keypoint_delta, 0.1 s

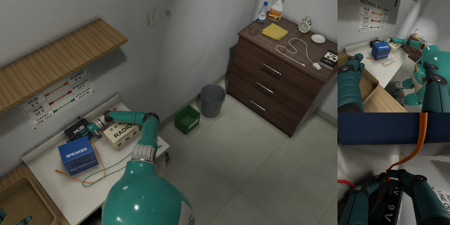R -548 1498 920, -74 29 -60, -21 -96 -21, 1, tips 0 -22 146, 12 -5 137, -12 -4 137. L -605 1143 359, 35 30 89, 91 -33 -24, 126, tips 0 75 145, 12 -74 147, -12 -74 147. Base. Camera 1553, 0 80 61, 100 0 0

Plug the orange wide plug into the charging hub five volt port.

R496501504500495497502503499t500525489i500490493m500487492 L500500500
